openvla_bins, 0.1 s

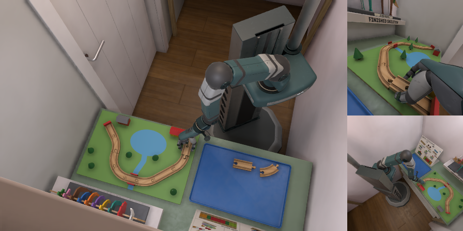R 66 170 1544, 4 79 62, -99 -6 14, 24, tips 15 20 124, 15 73 125, 7 45 63. Base. Camera 2308, -9 -39 -92

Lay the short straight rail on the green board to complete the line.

128 128 129 128 128 128 24 128 128 128 128 128 128 128 128 128 128 128 128
